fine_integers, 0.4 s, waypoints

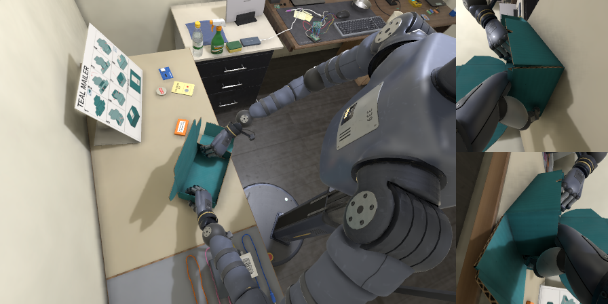R 464 -29 839, 68 19 -71, -20 98 7, 0, tips 16 41 123, 20 52 125, 4 52 125, -12 52 121, -28 53 109. L 429 192 848, 69 1 -72, -7 100 -6, 17, tips 15 -36 122, 22 -69 126, 4 -66 126, -12 -64 122, -28 -62 109. Base. Camera 313 380 1747, 6 -44 -90, -92 -38 12
46386,-2870,83863,-2021,23630,1813,0,1580,4083,12337,1968,5230,12545,420,5245,12452,-1249,5221,12134,-2842,5273,10925,42914,19156,84824,-1165,23734,-336,1670,1522,-3580,12220,2161,-6854,12609,354,-6646,12605,-1235,-6422,12172,-2796,-6163,10929,0,0,0

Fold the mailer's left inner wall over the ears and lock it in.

46340,-2998,83129,-2052,23721,1757,0,2025,7521,10449,1860,3092,11446,471,4412,12019,-1127,4735,11920,-2700,5053,10843,43180,19332,83825,-1180,23686,-320,1311,1512,-3700,12155,2162,-6494,12612,403,-6406,12564,-1230,-6402,12164,-2815,-6087,10923,-1,2,-4
